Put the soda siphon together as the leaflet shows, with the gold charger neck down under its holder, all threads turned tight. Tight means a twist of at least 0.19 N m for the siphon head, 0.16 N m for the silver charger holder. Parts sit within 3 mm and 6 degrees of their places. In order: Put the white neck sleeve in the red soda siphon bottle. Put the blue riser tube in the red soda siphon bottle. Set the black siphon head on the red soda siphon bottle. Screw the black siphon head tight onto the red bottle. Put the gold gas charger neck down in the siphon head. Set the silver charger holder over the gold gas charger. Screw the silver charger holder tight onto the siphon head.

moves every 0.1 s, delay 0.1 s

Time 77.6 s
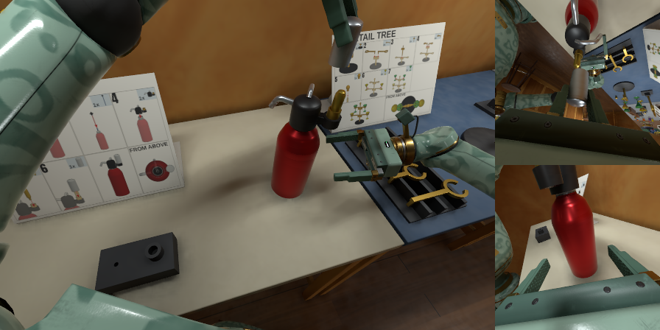C550 R548601337403522508508499600110e615568264 L541536336547582469556499583033e460520317

R487504501 L502512496
L500506499
hold
hold
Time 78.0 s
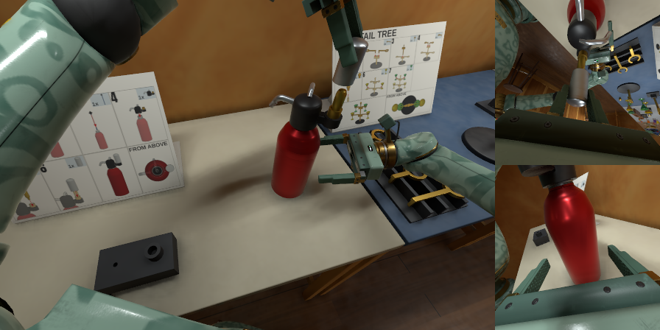C550 R542603337403521508508500600110e613570265 L543540333547582467557500582033e459522317

hold
hold
hold
R495500500 L501503498
R488502500 L503506497
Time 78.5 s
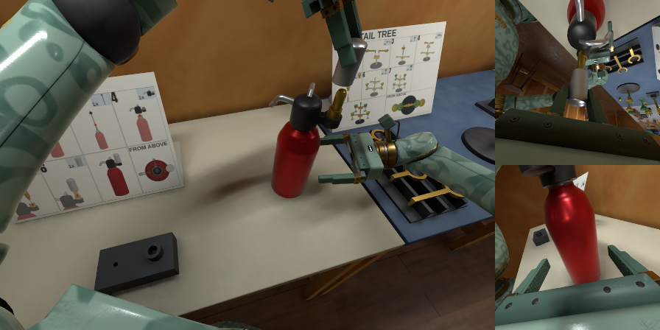C550 R542603337403521508508500600110e613570265 L543540333547582467557500582033e459523317

R478504501 L503509498
R472506502 L502511498
R470506502 L500515499
R472505502 L499518499
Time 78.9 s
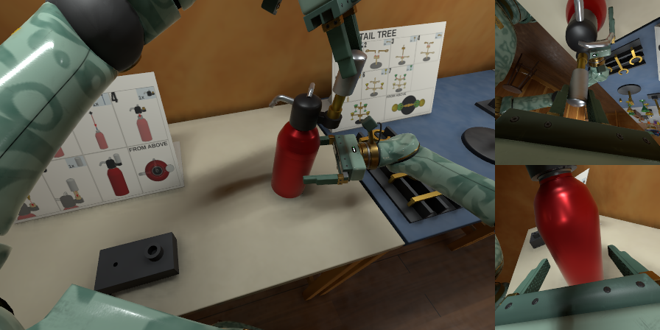C550 R532605338403521508508500600110e609573267 L544545333547582467557500582033e459525318

R479504501 L499518499
R486503500 L500515499
R493501500e497498502 L500508499
L500502499
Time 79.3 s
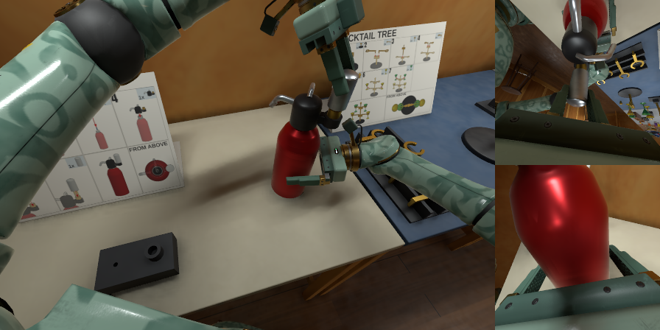C550 R524607338403521508508500600110e605575270 L544552332547582467557500582033e457530319

hold
R500500499500500500471
hold
hold
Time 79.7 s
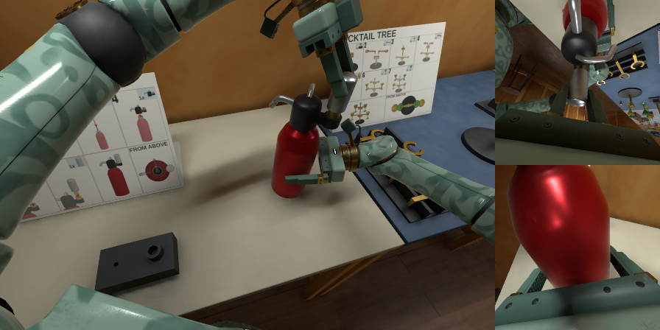C550 R524607339403521508508500600094e605575270 L544553333547582467557500582033e457531319

hold
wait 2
L500501499
L500503499
L499505499
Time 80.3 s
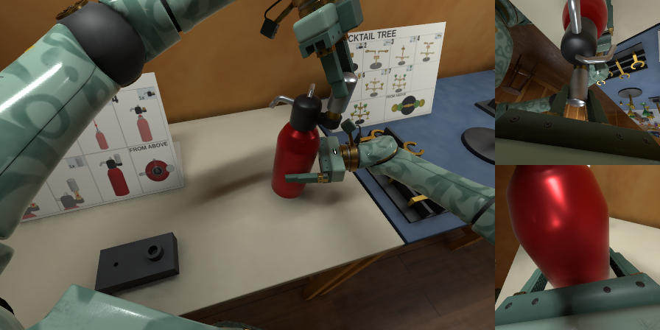C550 R524607339403521508508500600095e605575270 L544553332547582467557500582033e457531319

L499506499
L500505499
L500504499500500501500
hold
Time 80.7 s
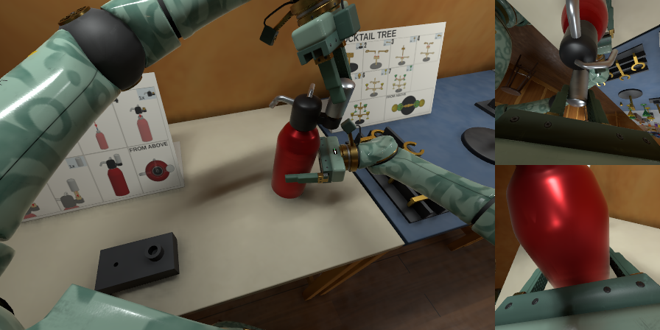C550 R524607338403521508508500600095e605575270 L544556332547582467557500582033e456532320

hold
L500501500500500500527
hold
hold
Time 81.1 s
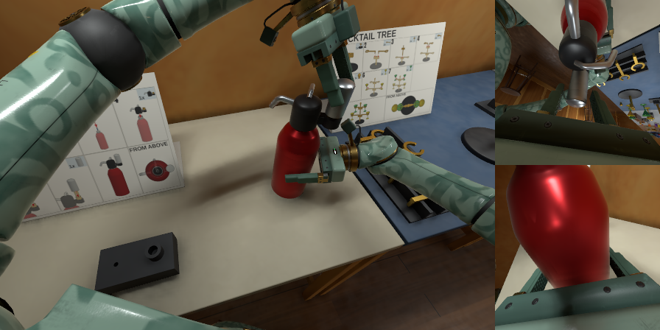C550 R524607339403521508508500600095e605575270 L544556333547582468557500582060e456532320

hold
L499499499
L496495501
L493489504
L489480507
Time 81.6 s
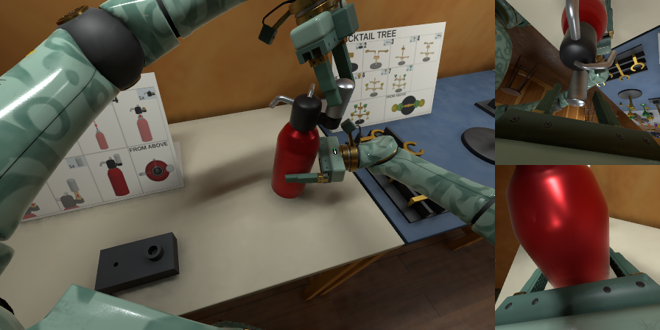C550 R524607338403521508508500600095e605575270 L543555333547582468557500582060e455532320

L487475509
L488476507501501501500
L492480505504503503503
L498486500511509507500
